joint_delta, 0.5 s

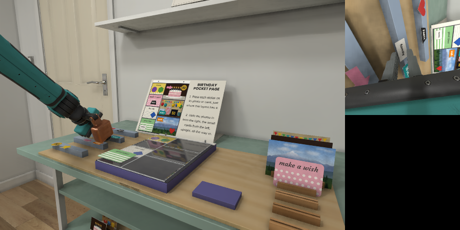R joints -10 -1 124 -59 22 165, 740 42 42, 71 -21 -67, 64 -19 74, 19. Camera -8 -464 288, 95 26 -19, 26 -97 0

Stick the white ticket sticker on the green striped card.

R503502484529510471495
